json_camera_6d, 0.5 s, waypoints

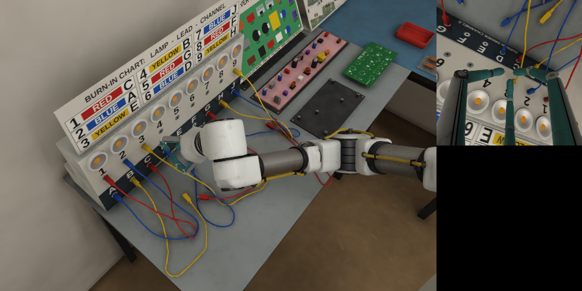R -122 14 944, -47 10 88, -69 58 -43, 19, tips 0 -18 198, 13 8 198, -12 9 198. Base. Camera 957, 1 -58 -82
{"arm": {"position": [-0.122, 0.014, 0.944], "rotation": [0.552, 0.808, 0.206, -0.690, 0.581, -0.432], "gripper": 0.019, "thumb": [0.000, -0.018, 0.198], "index": [0.013, 0.008, 0.198], "middle": [-0.012, 0.009, 0.198]}, "base": [0.000, 0.000, 0.000]}

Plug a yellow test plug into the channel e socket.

{"arm": {"position": [-0.008, -0.010, 0.989], "rotation": [0.637, 0.767, 0.078, -0.670, 0.601, -0.436], "gripper": 0.025, "thumb": [0.000, -0.019, 0.199], "index": [0.016, 0.009, 0.199], "middle": [-0.015, 0.009, 0.199]}, "base": [0.000, 0.000, 0.000]}
